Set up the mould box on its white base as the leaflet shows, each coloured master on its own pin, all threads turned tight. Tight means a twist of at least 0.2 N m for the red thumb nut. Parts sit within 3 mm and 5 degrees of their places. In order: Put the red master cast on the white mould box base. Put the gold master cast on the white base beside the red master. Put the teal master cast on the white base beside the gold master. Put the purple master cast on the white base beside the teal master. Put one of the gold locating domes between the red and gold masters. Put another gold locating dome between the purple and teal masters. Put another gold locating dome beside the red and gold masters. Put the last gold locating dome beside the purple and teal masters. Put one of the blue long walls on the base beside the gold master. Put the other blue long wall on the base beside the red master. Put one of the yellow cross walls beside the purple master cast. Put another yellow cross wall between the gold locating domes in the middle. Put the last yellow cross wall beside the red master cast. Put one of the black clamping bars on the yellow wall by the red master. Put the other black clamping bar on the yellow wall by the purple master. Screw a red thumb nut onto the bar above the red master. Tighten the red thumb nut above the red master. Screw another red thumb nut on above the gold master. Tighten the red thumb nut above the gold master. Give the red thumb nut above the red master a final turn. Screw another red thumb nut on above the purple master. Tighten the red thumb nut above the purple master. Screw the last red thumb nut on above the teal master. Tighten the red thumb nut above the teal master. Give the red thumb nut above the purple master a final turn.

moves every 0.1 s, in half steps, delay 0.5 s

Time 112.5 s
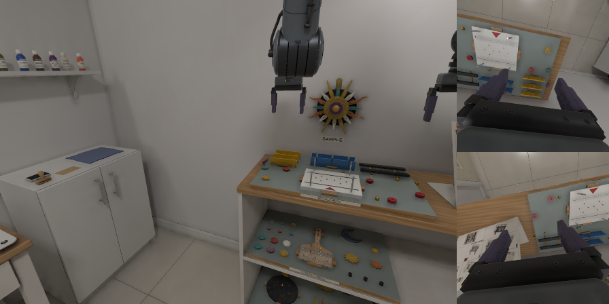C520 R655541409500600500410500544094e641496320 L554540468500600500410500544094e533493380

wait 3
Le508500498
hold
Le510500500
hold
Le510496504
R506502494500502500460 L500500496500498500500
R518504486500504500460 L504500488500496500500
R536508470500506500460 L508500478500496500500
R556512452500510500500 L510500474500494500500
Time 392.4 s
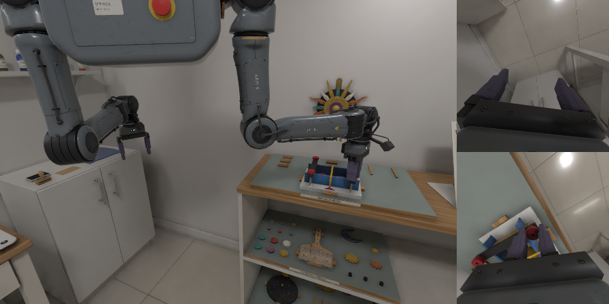C520 R605594430500600500418500442025e518542412 L397582480500600500417500445094e397541391

R500500500500606500500
R500500500499606498500
R500500500499606498500
R500500500500606500500
R500500500500606500500
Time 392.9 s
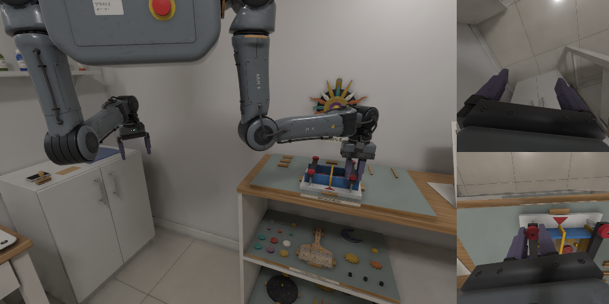C520 R605594430500600500409500541025e517542408 L397582480500600500417500445094e397541391

R500500500500608500500
R500500500500608500500
R500500500500606500500
R500500500500606500500
R500500500500602500510
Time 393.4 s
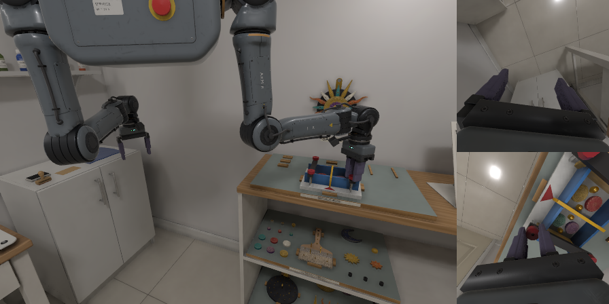C520 R605594429500600500488500599025e519542404 L397582480500600500417500445094e397541391

R500500500499578498500
R500500500499546498500
R500500500500522500500
hold
R500500500
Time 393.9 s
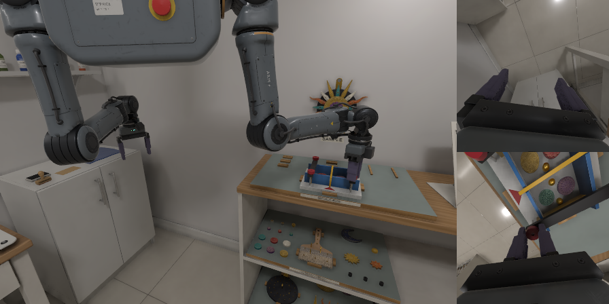C520 R605594429500600500580500561025e524541402 L397582480500600500417500445094e397541391

hold
hold
hold
R500500500500454500500
R500500500500408500500
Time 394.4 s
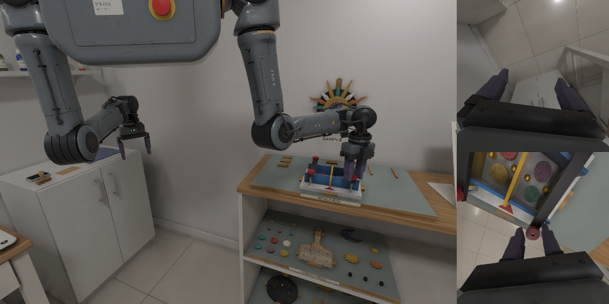C520 R605594429500600500597500523035e527541401 L397582480500600500417500445094e397541391

R498500501500394500500
R500500500500392500500
R500500500500392500500
R500498500500394500500
R500500500500394500500
R500500500501394502500
R500500500501394502500
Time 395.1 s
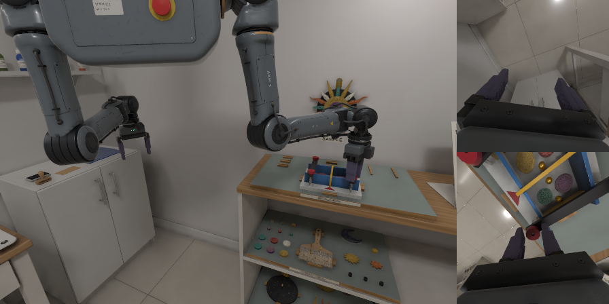C520 R605594429500600499563500578035e522541403 L397582480500600500417500445094e397541391

R500500500500394500500
R500500500500392500500
R500500500500392500500
R500500500500394500500
R500500500500394500500
